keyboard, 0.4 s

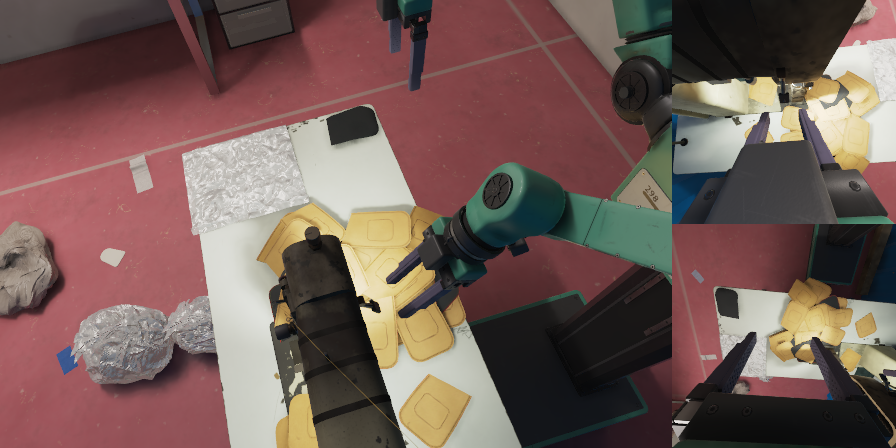R 63 520 572, 0 100 0, 27 0 -96, 80. L 38 624 222, -54 83 -16, -27 1 96, 42. Camera 968, -8 87 48, 100 9 0

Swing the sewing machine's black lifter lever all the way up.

L> a28 f23 s6 k1 j4
